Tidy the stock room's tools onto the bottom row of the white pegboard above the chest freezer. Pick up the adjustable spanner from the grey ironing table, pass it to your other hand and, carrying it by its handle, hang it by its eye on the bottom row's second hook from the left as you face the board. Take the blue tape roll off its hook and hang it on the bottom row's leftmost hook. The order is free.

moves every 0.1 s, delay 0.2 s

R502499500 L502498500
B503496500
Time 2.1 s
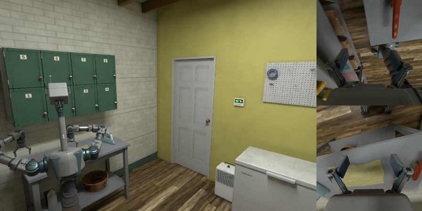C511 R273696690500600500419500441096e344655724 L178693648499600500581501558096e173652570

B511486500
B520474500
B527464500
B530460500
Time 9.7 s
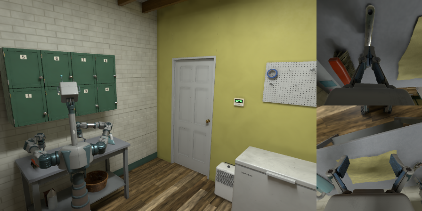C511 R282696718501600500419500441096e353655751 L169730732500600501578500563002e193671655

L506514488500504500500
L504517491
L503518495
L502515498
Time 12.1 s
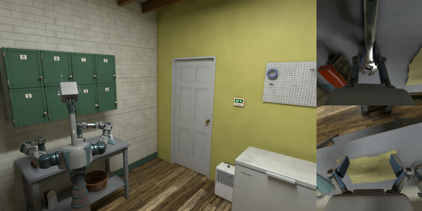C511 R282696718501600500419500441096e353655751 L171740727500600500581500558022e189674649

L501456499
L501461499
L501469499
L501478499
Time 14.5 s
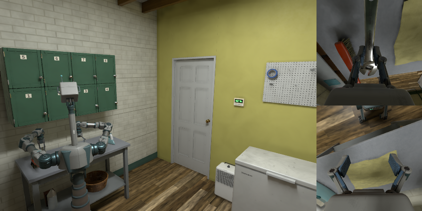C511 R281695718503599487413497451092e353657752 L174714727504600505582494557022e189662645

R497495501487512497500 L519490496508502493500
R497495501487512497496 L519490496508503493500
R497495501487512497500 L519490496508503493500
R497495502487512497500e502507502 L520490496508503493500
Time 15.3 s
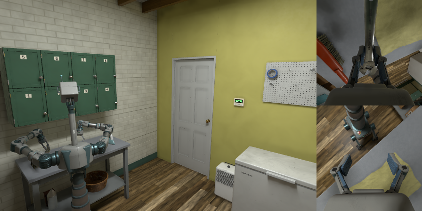C511 R278691720501585448401495489087e355664754 L189707724523594526582467546022e182663630

R497495502487512497500 L519490496509502493500
R497495502487512497496 L519490496509502493500
R497494502487512497500 L520489496508503492500
R497494502486512497500 L520490496508503492500
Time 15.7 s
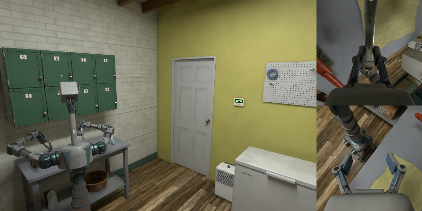C511 R275689722493571430401501511081e358669755 L199704723536585538579451536022e179666621

R497494502486512497500 L519491496508503493500
R497495501487512497497 L519490496508503493500
R497494502487512497500 L519490495508503493500
R497494502486512497500 L519489496509503493500
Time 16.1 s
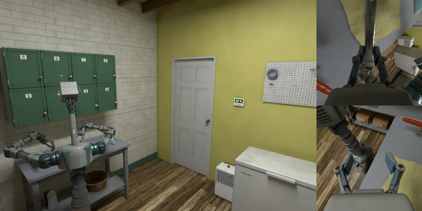C511 R273687723482556419405510528077e362673755 L207700722546576546575439526022e177670616

R496495502486513497500e509508500 L519490496508503493500
R496495502487512497496e510506499 L519490496508503493500e497507493
R497494503487512497500 L519490496508503493500
R497493503487512497500 L519489496508503493500
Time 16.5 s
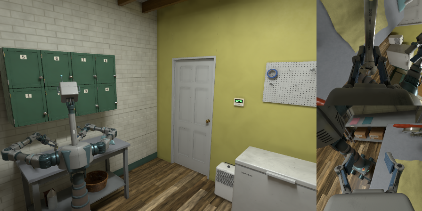C511 R272686724471542414411521541076e366676755 L214697721555566552570430516022e176673613

R497495503486513497500 L519491495508503493500
R496495503486512497496 L519490496509503492500
R496495503486512497500 L519490496509503492500
R496494502487512497500 L518490495508503493500
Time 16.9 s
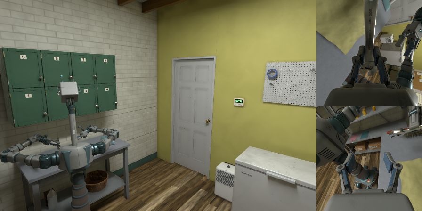C511 R270684725457527414421535551072e371679755 L222694719563553557562422504022e175677610

R497494503487513497500 L519490495508503493500
R497494503487513497496 L519490496508503493500e500519502
R497495503487512497500 L519490496508503493500e500524502
R496495503486512497500 L519490495509503493500e501526503
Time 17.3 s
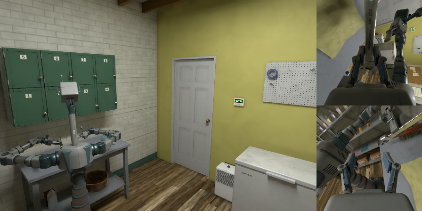C511 R267682727440510421435552556066e379683753 L231689718571536560552415489022e175684608

R496495503486512497500 L519491495509503493500e502526504
R496494504487513497496 L519490495508503492500e503526505
R496494504487513497500 L518490495508502493500e504527506
R497495503487512497500 L517491496508502493500e505527507
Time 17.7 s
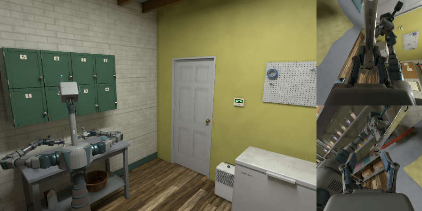C511 R265680729428500430447565554064e384685752 L238686716576523560544413477022e175692608

R497495503487512497500 L516492497507503494500e505524508
R496494503487512497497 L513493497506502495500e505519507
R497495503489510497500 L511494497504502496500e505517507
R498496502491508498500 L508494497503501497500e505515506
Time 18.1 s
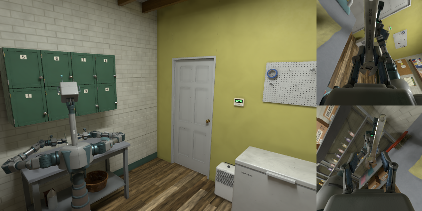C511 R263678731415491448463580548058e390686749 L246683715580507559533413465022e177704611

R499497501494506499500 L505496497503501498500e504513505
R499498500496504499500 L503497498e503510504
L502498499501500499500
R500498499
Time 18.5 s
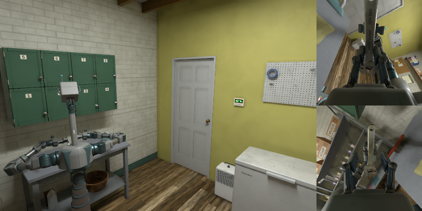C511 R262677732409488459470586541057e392687748 L249682714582501558529413460022e179709612

hold
L501498498
hold
hold
R501497498
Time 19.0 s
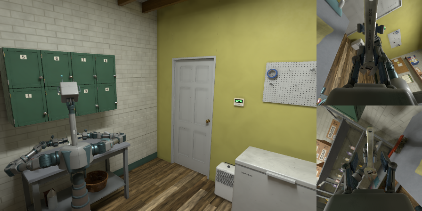C511 R262677732409488460471587541057e392687748 L250681714581500558529413460022e179710612

R501497497
hold
R500498498
hold
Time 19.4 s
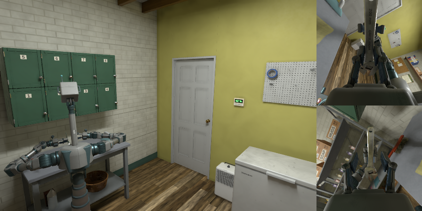C511 R262677732409488460471587541057e392687748 L250681714581500558529413460022e179710612

hold
R498499497
R494500493
R489502488499500500500
R484503485
R481503484499501499500
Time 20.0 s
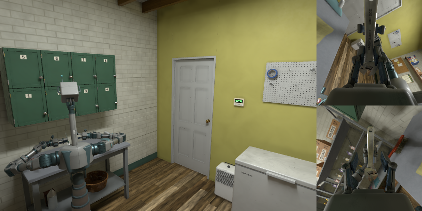C511 R261677731409488460471587541057e390687749 L250681714581500558529413460022e179710612

R481502484499501499495
R482500486
R483498490500500500495
R487497493
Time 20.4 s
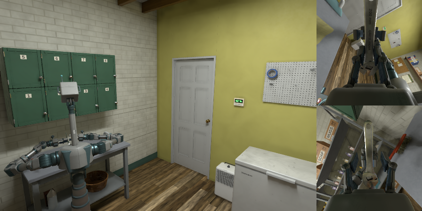C511 R252679724409488461472588539052e380690752 L250681714581500558529413460022e179710612

R492497495
R496497497
hold
hold
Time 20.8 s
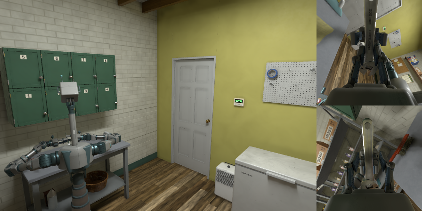C511 R247678721409488461472588539050e375690754 L250681714581500558529413460022e179710612

R501499499500500500460
R501499499500500500460
R501499499500500500460
R501498499500500500461
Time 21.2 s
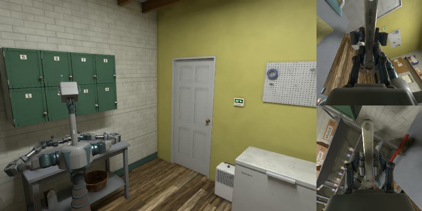C511 R247678721409488461472588539046e375690754 L250681714581500558529413460022e179710612

hold
hold
hold
hold
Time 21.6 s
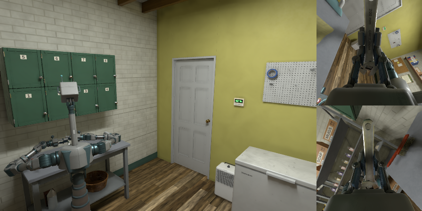C511 R247678721409488461472588539020e376690754 L250681714581500558529413460022e179709612

hold
hold
hold
hold
L501498499500500500534
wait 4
